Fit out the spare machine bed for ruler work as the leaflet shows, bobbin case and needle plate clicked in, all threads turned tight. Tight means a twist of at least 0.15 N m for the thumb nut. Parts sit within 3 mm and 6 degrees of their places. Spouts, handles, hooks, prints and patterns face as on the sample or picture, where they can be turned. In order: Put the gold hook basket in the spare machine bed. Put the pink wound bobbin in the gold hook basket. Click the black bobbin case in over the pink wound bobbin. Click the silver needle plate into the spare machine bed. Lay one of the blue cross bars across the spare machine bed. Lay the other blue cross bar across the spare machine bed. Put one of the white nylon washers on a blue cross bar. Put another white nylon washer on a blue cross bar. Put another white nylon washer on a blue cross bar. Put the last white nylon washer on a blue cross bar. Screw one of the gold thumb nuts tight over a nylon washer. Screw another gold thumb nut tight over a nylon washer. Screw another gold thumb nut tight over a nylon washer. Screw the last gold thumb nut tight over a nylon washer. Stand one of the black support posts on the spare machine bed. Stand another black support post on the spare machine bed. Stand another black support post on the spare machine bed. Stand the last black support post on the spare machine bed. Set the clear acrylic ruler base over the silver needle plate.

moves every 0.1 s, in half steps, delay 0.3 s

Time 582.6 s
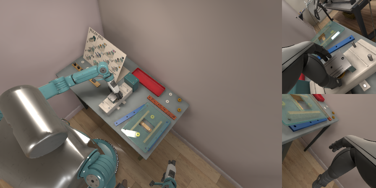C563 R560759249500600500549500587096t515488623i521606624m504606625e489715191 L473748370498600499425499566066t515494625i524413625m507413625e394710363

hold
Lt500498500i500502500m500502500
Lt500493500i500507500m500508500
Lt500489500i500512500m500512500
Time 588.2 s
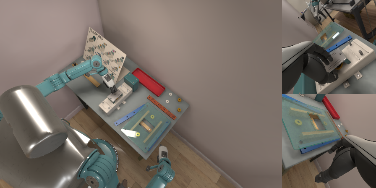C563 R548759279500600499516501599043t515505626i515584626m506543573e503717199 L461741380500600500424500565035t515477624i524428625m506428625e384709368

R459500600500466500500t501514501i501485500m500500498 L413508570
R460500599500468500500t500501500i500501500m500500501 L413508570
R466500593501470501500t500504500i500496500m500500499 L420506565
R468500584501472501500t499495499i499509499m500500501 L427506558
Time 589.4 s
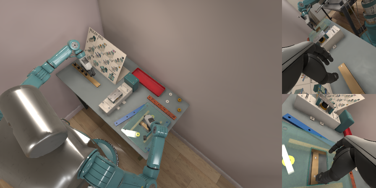C563 R532759321500600499467501595048t515504625i515590625m506544574e524722232 L424743409500600500424500565035t515478624i524428625m506428625e366702373

R499504499
R497520500501500501500
R496536499
R499538499501498501500
R500532500
R500518500500500500500
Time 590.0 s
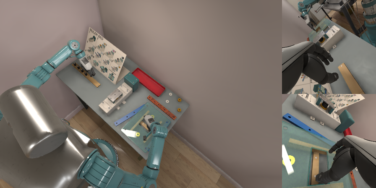C563 R531760321500600500467500595048t515504625i515591625m506544574e523723231 L424743409500600500424500565035t515478624i524428625m506428625e366702373

hold
R500500500
hold
hold
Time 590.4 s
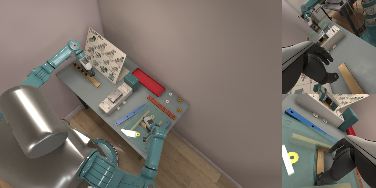C563 R531767321499600500467499594048t515504625i515591625m506544574e521724231 L424743409500600500424500565035t515478624i524428625m506428625e366702373

Rt500494500i500505500
Rt500489500i500510500
Rt500491500
hold
Rt500494499i501506499
Rt500493498
Ri501507498
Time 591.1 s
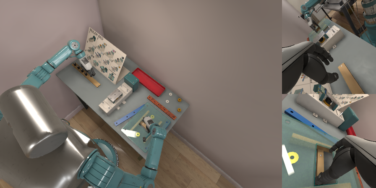C563 R531767321499600500467499594057t515498626i515596626m506544574e521724231 L424743409500600500424500565035t515478624i524428625m506428625e366702373

Rt499492497i500508498
R500500508t500491497i500509498
R504500522t499490497i500510497
R505500537500500497500t500489497
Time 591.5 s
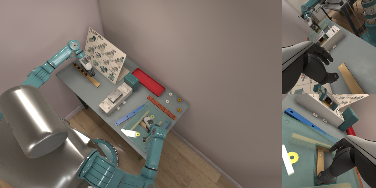C563 R531767321499600500467499594057t516498626i515596626m506544574e521724231 L424743409500600500424500565035t515478624i524428625m506428625e366702373

R504500547t499490498i500513496e498510547
R503500551i500518495e497510551
R500500554i500523493 L499502501
R497500554t500503501i500523495
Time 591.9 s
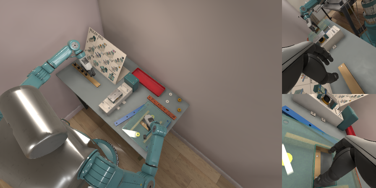C563 R533767326501600500467501595061t516490623i515588628m506544574e522725237 L424743409500600500424500565035t515478624i524428625m506428625e366702373

R494500551t500506502i500530494
R492502542i500538492
Rt500504501i500546490
Ri500553486
